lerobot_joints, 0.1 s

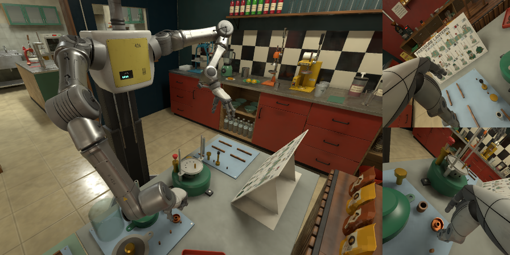R joints 70 37 -133 56 7 47 45, 618 -200 60, 0 1 -100, -24 97 1, 29, tips 13 20 134, 16 82 135, 7 47 80, -11 44 71. L joints 83 81 -128 139 6 -55 115, 489 292 273, 0 0 -100, -100 0 0, 104, tips 9 10 133, 25 -112 135, 7 -113 136, -11 -44 72. Torso joints 893. Base. Camera 980 -506 700, -59 65 -48, 74 67 0
{"right_j1.pos": 70.4, "right_j2.pos": 36.5, "right_j3.pos": -132.6, "right_j4.pos": 55.6, "right_j5.pos": 6.7, "right_j6.pos": 46.6, "right_j7.pos": 45.4, "right_grip.pos": 28, "right_thumb_x.pos": 13.5, "right_thumb_y.pos": 19.8, "right_thumb_z.pos": 134.2, "right_index_x.pos": 16.2, "right_index_y.pos": 82.2, "right_index_z.pos": 135.2, "right_middle_x.pos": 7.0, "right_middle_y.pos": 47.4, "right_middle_z.pos": 79.7, "right_ring_x.pos": -10.5, "right_ring_y.pos": 43.6, "right_ring_z.pos": 71.2, "left_j1.pos": 82.8, "left_j2.pos": 81.1, "left_j3.pos": -128.1, "left_j4.pos": 139.1, "left_j5.pos": 5.8, "left_j6.pos": -54.9, "left_j7.pos": 114.6, "left_grip.pos": 100, "left_thumb_x.pos": 8.7, "left_thumb_y.pos": 10.3, "left_thumb_z.pos": 132.9, "left_index_x.pos": 25.2, "left_index_y.pos": -112.2, "left_index_z.pos": 134.7, "left_middle_x.pos": 6.5, "left_middle_y.pos": -112.8, "left_middle_z.pos": 135.8, "left_ring_x.pos": -11.0, "left_ring_y.pos": -43.6, "left_ring_z.pos": 72.4, "t1.pos": 893.1, "forward.pos": 0.0, "left.pos": 0.0, "turn_left.pos": 0.0}

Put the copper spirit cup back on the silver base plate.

{"right_j1.pos": 69.6, "right_j2.pos": 35.9, "right_j3.pos": -132.6, "right_j4.pos": 54.1, "right_j5.pos": 6.8, "right_j6.pos": 47.2, "right_j7.pos": 45.2, "right_grip.pos": 28, "right_thumb_x.pos": 13.7, "right_thumb_y.pos": 19.8, "right_thumb_z.pos": 134.2, "right_index_x.pos": 15.8, "right_index_y.pos": 81.8, "right_index_z.pos": 135.5, "right_middle_x.pos": 7.0, "right_middle_y.pos": 47.4, "right_middle_z.pos": 79.7, "right_ring_x.pos": -10.4, "right_ring_y.pos": 43.7, "right_ring_z.pos": 70.4, "left_j1.pos": 82.2, "left_j2.pos": 79.6, "left_j3.pos": -127.6, "left_j4.pos": 138.4, "left_j5.pos": 5.8, "left_j6.pos": -55.5, "left_j7.pos": 115.3, "left_grip.pos": 94, "left_thumb_x.pos": 9.7, "left_thumb_y.pos": 4.3, "left_thumb_z.pos": 133.9, "left_index_x.pos": 25.2, "left_index_y.pos": -105.2, "left_index_z.pos": 135.7, "left_middle_x.pos": 6.5, "left_middle_y.pos": -107.7, "left_middle_z.pos": 135.8, "left_ring_x.pos": -10.9, "left_ring_y.pos": -43.5, "left_ring_z.pos": 72.2, "t1.pos": 893.0, "forward.pos": 0.0, "left.pos": 0.0, "turn_left.pos": 0.0}
